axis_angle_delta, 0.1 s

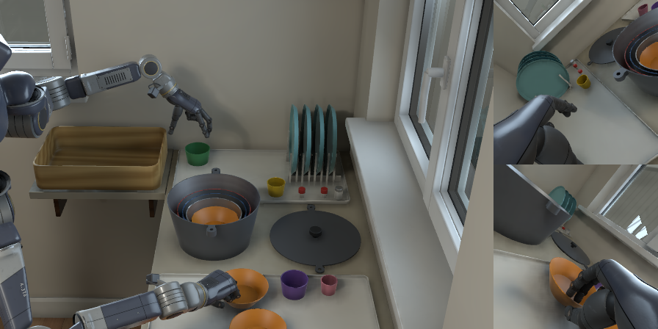R 574 -107 45, 31 31 -90, 64 63 44, 10, tips 15 34 125, 24 59 126, 6 58 126, -10 40 66, -21 39 60. L 503 500 191, -1 0 -100, -99 17 1, 96, tips 15 10 124, 24 -104 125, 6 -104 125, -10 -40 66, -22 -39 59. Base. Camera 503 -1396 1206, 8 85 -51, 100 -9 1

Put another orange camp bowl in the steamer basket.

right position: 0.1 0.1 -0.2; rotation: 0.18 -0.86 -0.48 0.1; gripper: 0.0; thumb: 0.0 0.6 0.0; index: 0.0 -0.7 0.0; middle: 0.0 -0.6 0.0; ring: 0.0 0.0 0.0; little: 0.0 0.0 0.0
left thumb: 0.0 0.0 0.0; index: 0.0 0.0 0.0; middle: 0.0 0.0 0.0; ring: 0.0 0.0 0.0; little: 0.0 0.0 -0.1
base: 0.0 0.0 0.0
